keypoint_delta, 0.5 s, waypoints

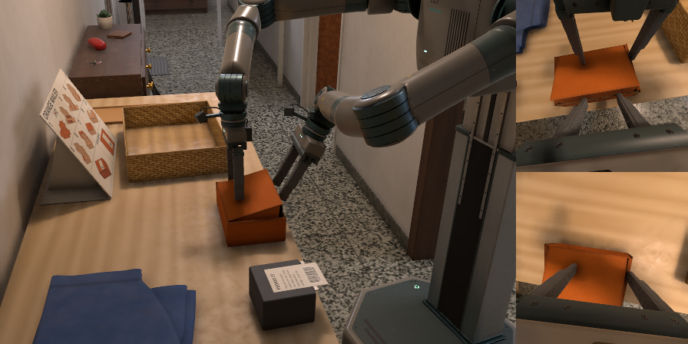R -56 701 1305, 2 99 -11, -17 11 98, 121. L 60 703 1293, -47 88 -8, -16 0 99, 69. Base. Camera 788, 0 45 89, 100 0 0

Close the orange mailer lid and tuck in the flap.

R503512484498518522493484533 L550484491475483483476483502 B500500500
